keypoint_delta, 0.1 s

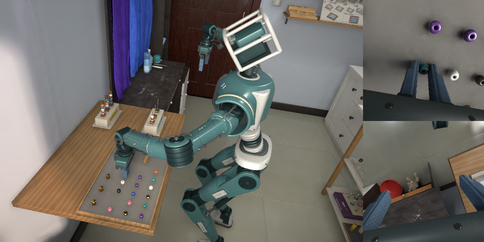R 187 583 1435, 0 100 0, -34 0 -94, 110. L -161 863 812, 1 100 0, -16 0 -99, 16. Base. Camera 883, 6 57 82, 100 -10 0

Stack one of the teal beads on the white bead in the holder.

L501486504500500504498500496
